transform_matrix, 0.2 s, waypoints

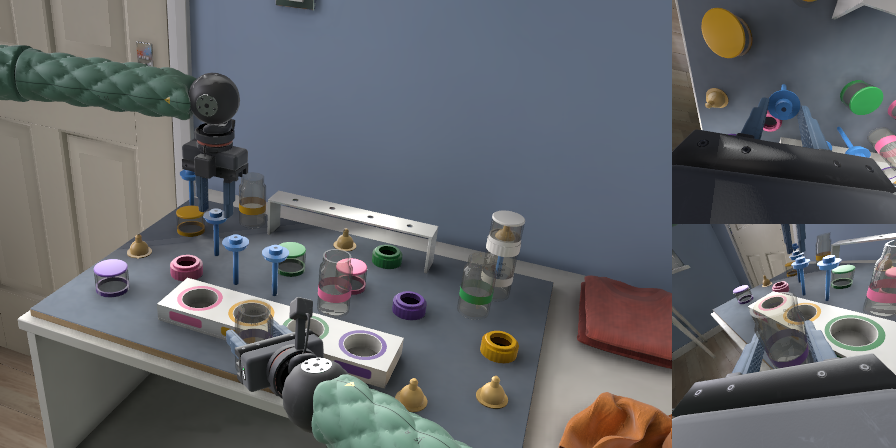R 573 0 75, 27 94 -22, 96 -27 0, 54. L 726 305 118, 0 0 -100, 40 -92 0, 42. Base. Camera 63 -633 675, 65 61 -45, 71 -70 6
right matrix: 0.061 0.962 0.266 0.573 0.210 -0.273 0.939 0.000 0.976 -0.002 -0.218 0.075; gripper: 0.054
left matrix: 0.915 0.403 -0.002 0.726 0.403 -0.915 0.002 0.305 -0.001 -0.003 -1.000 0.118; gripper: 0.042
base: 0.000 0.000 0.000

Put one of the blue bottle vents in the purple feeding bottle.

right matrix: 0.058 0.962 0.267 0.573 0.210 -0.274 0.939 0.000 0.976 0.002 -0.218 0.074; gripper: 0.050
left matrix: 0.915 0.403 -0.001 0.725 0.403 -0.915 0.004 0.305 0.001 -0.004 -1.000 0.117
